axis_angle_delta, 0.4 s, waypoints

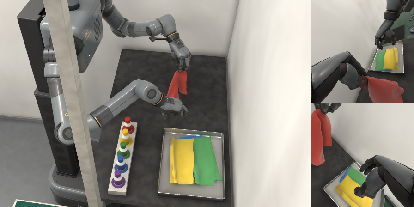R 520 -137 218, 8 3 -100, 94 33 8, 50, tips 17 14 124, 27 80 125, 6 80 125, -13 40 66. L 506 92 293, 16 -14 -98, -75 62 -21, 0, tips 15 -36 123, 24 -49 124, 6 -51 122, -14 -43 56. Base. Camera 650 -1233 1492, -13 66 -74, 98 22 2

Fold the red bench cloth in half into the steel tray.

right position: -0.2 0.1 -0.1; rotation: -0.84 0.48 -0.26 0.5; gripper: 5.0; thumb: 0.0 0.0 0.0; index: 0.0 0.0 0.0; middle: 0.0 -0.1 0.0; ring: 0.0 0.0 0.0
left position: -0.2 0.1 0.0; rotation: -0.07 0.54 -0.84 0.8; thumb: 0.5 -2.4 -1.0; index: -0.1 1.5 -0.6; middle: 0.0 0.6 -0.3; ring: 0.0 0.0 0.0
base: 0.0 0.0 0.0
